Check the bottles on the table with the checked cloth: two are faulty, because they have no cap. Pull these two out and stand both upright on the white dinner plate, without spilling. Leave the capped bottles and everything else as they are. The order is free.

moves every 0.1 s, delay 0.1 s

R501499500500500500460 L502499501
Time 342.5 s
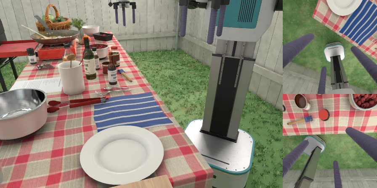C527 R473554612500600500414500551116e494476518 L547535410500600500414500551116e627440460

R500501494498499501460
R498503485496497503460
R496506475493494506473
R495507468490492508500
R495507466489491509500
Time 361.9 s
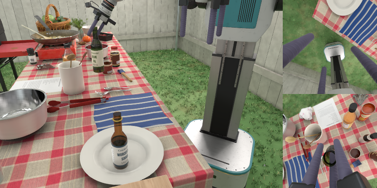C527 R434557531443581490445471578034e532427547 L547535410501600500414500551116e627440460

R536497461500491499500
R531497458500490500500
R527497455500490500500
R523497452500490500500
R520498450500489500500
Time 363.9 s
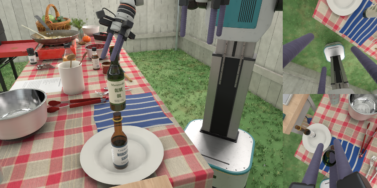C527 R472556421467582453406471517034e531438515 L547535410500600500414500551116e627440460

R512498450499492500500
R511500453499493500500
R510502459499495500500
R507506471499497500500
R505507483
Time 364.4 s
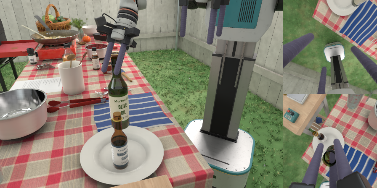C527 R477558394473582449404472504034e525451504 L547536410500600500414500551116e627440460

R503504494
hold
hold
hold
R504502493
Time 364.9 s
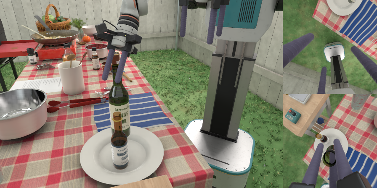C527 R478561389474582448404472504034e524455500 L547535410500600500414500551116e627440461

R505509486
R505515487
R504517493
R503513499
R502506501
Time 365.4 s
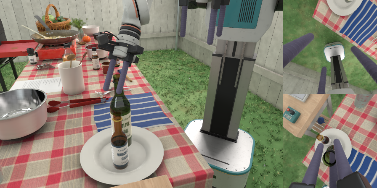C527 R479569383474582449404472504034e525461494 L547536410500600500414500551116e627440460

R502500502
hold
hold
hold
R501498501500500500540
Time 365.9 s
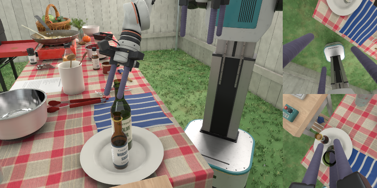C527 R479571383474582448404472504034e525463493 L547535410500600500414500551116e627440460

R501498501500500500540
R502498502500500500540
R502498502501500500540
R502500501501500500540
R501501501500500500539
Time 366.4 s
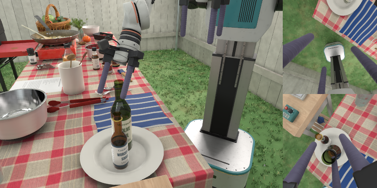C527 R479571383474582449404472504077e525463493 L547535411500600500414500551116e627440460

R501500501
hold
R504493504
R507485510
R509474516
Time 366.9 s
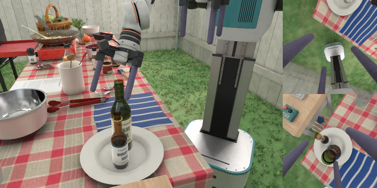C527 R480570384474582449404472504116e525462494 L547535410500600500414500551116e627440460

R512464521e505473521
R516460527e507468526
R519461532e510467529
R521466537e513468531
R523474541501500500500e516471531
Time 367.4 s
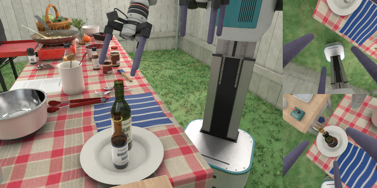C527 R486552397474581448404472504116e531444507 L547535410500600500414500551116e627440460

R523480542
R524483542
R521485537
R516489528
R510494517
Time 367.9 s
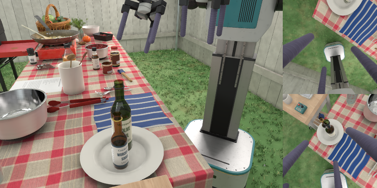C527 R497542417473581448404471504116e542428526 L547535410500600500414500551116e627440460

R505498507
hold
R501499500
hold
hold
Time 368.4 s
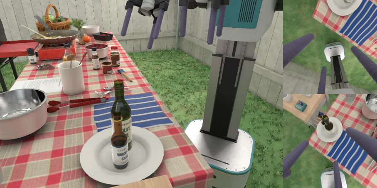C527 R500540423474582449404472504116e544426529 L547536410500600500414500551116e627440460

hold
hold
hold
hold
hold
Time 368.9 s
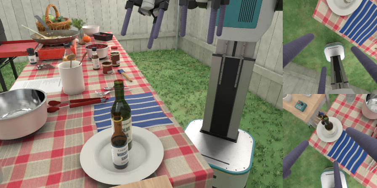C527 R500539424474582449404472504116e544426529 L547535410500600500414500551116e627440460

hold
hold
hold
hold
hold
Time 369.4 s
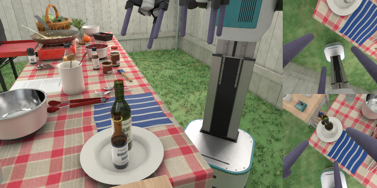C527 R500540424474582449404472504116e544426530 L547535410500600500414500551116e627440460

done
